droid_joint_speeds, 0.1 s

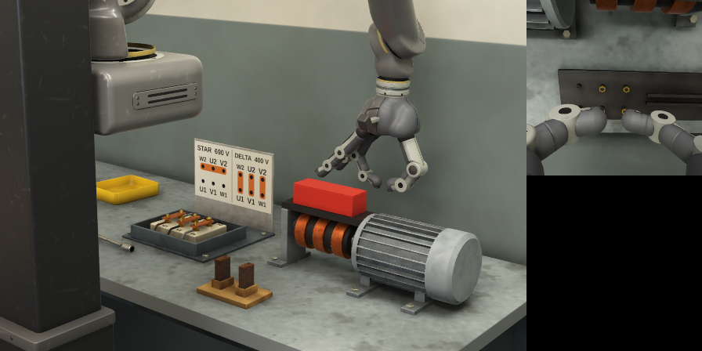R joints 27 58 25 91 -43 44 -88, 642 -81 135, -1 4 -100, 1 100 4, 13, tips 0 -19 158, 30 123 159, 0 17 160, -30 125 157. Torso joints 942. Base. Camera -714 -910 573, 74 62 -26, 64 -77 1

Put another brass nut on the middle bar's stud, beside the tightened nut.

[-0.05, 0.46, -0.10, -0.40, -0.04, -0.09, -0.05, 0.91, 0.000, 0.000, 0.000, 0.000, 0.000, 0.000, 0.000, 0.000, 0.000, 0.000, 0.000, 0.000, 0.000, 0.000, 0.000, 0.00]
